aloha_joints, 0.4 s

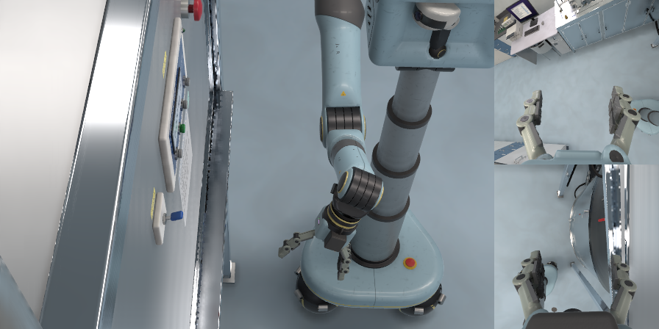R joints 48 -3 79 -24 -114 -6, 610 -297 1256, 19 -34 -92, -11 -94 32, 104. L joints 56 120 115 -69 96 -1, 254 497 1679, 65 21 -73, -14 -91 -39, 104. Torso joints 703. Camera 1311 -397 2590, -58 -2 -82, -3 100 0
[0.984, 2.090, 2.005, -1.199, 1.678, -0.014, 1.00, 0.841, -0.049, 1.379, -0.423, -1.994, -0.109, 1.00, 0.703]

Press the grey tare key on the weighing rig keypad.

[0.984, 2.089, 2.005, -1.199, 1.679, -0.015, 1.00, 1.029, -0.073, 1.260, -0.652, -1.936, -0.177, 1.00, 0.703]
